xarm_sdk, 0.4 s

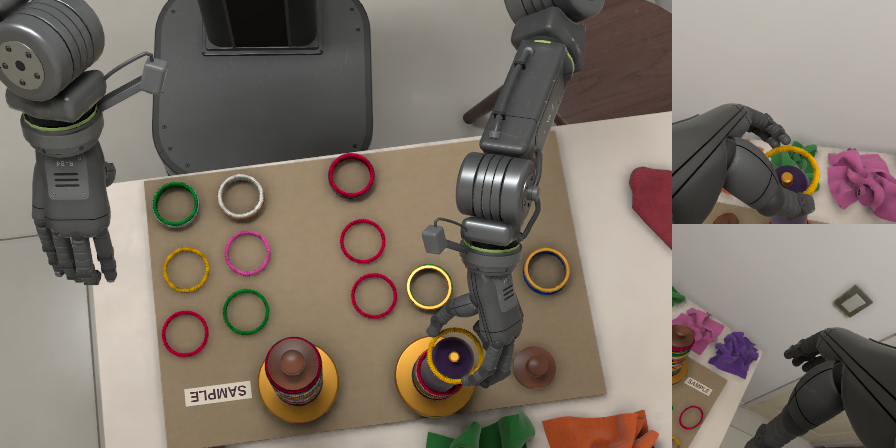R 563 -80 468, 0 0 -100, 100 0 0, 81, tips 13 -10 103, 18 89 104, 3 90 105, -11 90 102, -24 88 86. L 663 264 251, 41 -48 -78, -81 -59 -6, 56, tips 13 -6 105, 20 -71 105, 6 -77 105, -8 -34 50, -18 -34 45. Camera 802 122 1370, -25 1 -97, 2 100 1
right.set_servo_cartesian([563.0, -80.3, 468.4, -179.9, 0.1, 90.0])
right.set_gripper_position(850)
right.move_thumb(12.5, -10.3, 103.3)
right.move_index(17.8, 89.0, 104.3)
right.move_middle(3.3, 89.6, 105.3)
right.move_ring(-10.6, 89.9, 102.2)
right.move_little(-23.7, 87.8, 85.8)
left.set_servo_cartesian([663.1, 264.0, 251.3, -175.3, -38.7, -56.9])
left.set_gripper_position(586)
left.move_thumb(12.7, -6.0, 104.5)
left.move_index(19.6, -71.4, 105.2)
left.move_middle(5.7, -76.9, 105.2)
left.move_ring(-7.9, -34.3, 49.9)
left.move_little(-18.1, -34.4, 44.9)

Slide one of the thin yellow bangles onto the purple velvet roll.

right.set_servo_cartesian([562.7, -80.2, 468.5, -180.0, 0.1, 90.0])
left.set_servo_cartesian([663.4, 263.9, 229.1, -175.3, -38.7, -56.9])
left.set_gripper_position(428)
left.move_thumb(13.0, -11.7, 104.5)
left.move_index(19.6, -71.2, 105.2)
left.move_middle(4.9, -70.7, 104.5)
left.move_ring(-8.9, -35.3, 48.9)
left.move_little(-17.9, -34.4, 44.8)
